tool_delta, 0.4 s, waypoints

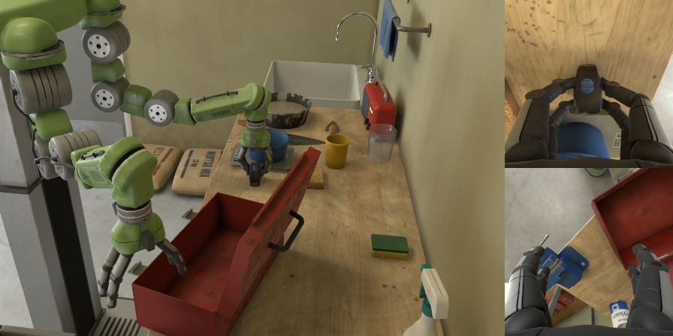R -202 662 728, 0 100 0, 79 0 61, 126, tips 18 -74 147, 18 74 147, -18 74 147, -18 -74 147. L 16 824 1432, 0 100 0, -99 0 14, 25, tips 19 18 146, 18 -23 146, -18 -19 146, -18 22 145. Camera 1770, 0 50 87, 100 -1 0

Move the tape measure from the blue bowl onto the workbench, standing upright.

R500500500 L514495476500500500485t500470484i500542477m500541476r500460478
